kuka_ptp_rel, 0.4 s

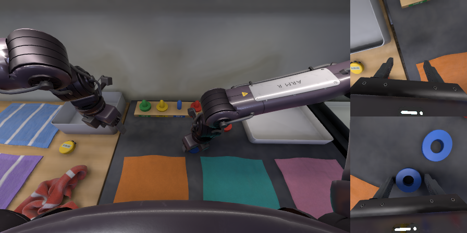R joints 109 32 -114 129 -66 -6 159, 366 -78 16, 15 8 -99, 44 -90 0, 75. L joints 138 59 -123 132 -78 20 139, 383 226 131, 9 -3 -100, -34 -94 0, 73. Torso joints 639. Base. Head 0 52. Camera 130 1 522, 61 0 -79, 0 -100 0

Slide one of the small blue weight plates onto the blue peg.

R: PTP_REL {A1 -0.14, A2 -0.35, A3 0.10, A4 -0.18, A5 -0.04, A6 -0.01, A7 0.18}
